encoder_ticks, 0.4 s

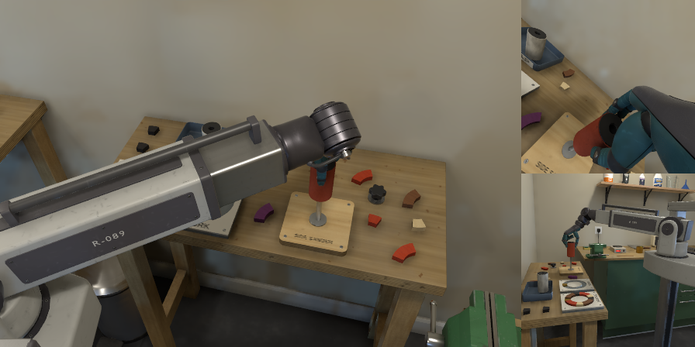R joints 67 95 93 32 -75 -60, 380 -534 182, 0 0 -100, 98 -19 0, 41, tips 15 16 122, 24 72 123, 5 71 123, -8 29 64, -17 31 56. Torso joints 715. Base. Camera -318 -426 883, 70 2 -71, 0 -100 -2
2816,3126,93,2406,1198,1370,41,15,16,122,24,72,123,5,71,123,-8,29,64,-17,31,56,715,0,0,2048

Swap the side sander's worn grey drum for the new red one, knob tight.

2815,3064,91,2416,1251,1337,26,19,54,108,21,50,117,5,52,115,-8,29,64,-16,30,58,715,0,0,2048
